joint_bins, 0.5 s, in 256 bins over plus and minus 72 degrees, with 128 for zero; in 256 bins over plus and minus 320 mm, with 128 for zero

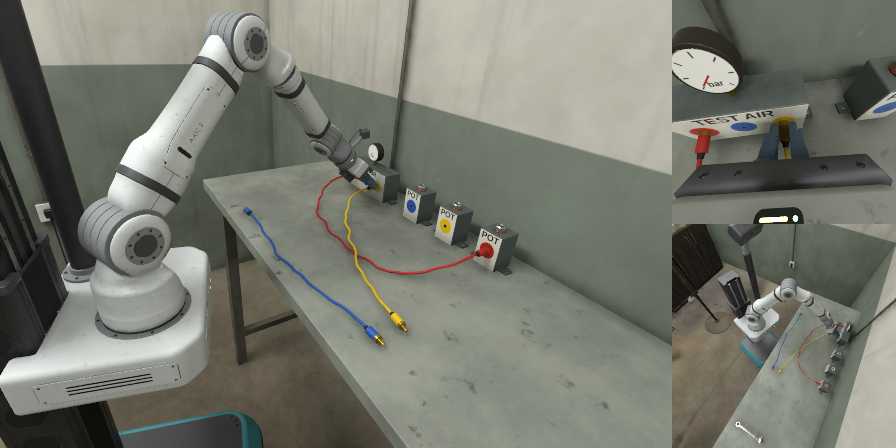R joints -39 38 98 -90 19 -72, 649 387 57, 71 16 -68, 23 -97 0, 14. Torso joints 446. Base. Camera 242 -630 494, 25 85 -47, 97 -26 5

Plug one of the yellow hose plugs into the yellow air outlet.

127 126 132 123 129 134 1 128 128 128 128
